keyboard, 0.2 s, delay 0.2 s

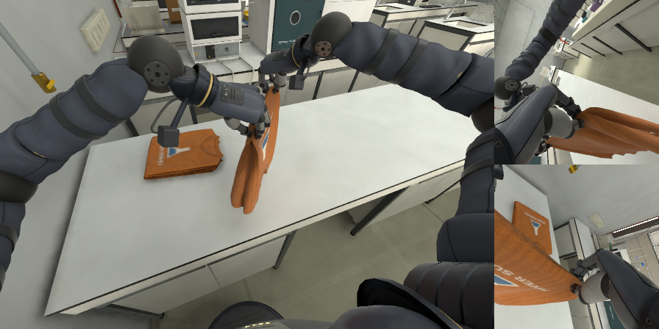R 72 266 538, 7 90 44, -88 -15 45, 0, tips 12 39 123, 26 52 124, 10 56 129, -13 47 122, -27 49 109. L 13 267 336, 21 89 40, -98 17 12, 1, tips 15 -38 125, 20 -55 126, 6 -53 127, -13 -47 122, -28 -49 109. Base. Head -15 48. Camera 674, 0 74 67, 100 0 0

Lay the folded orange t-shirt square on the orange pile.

R> x1 L> x1
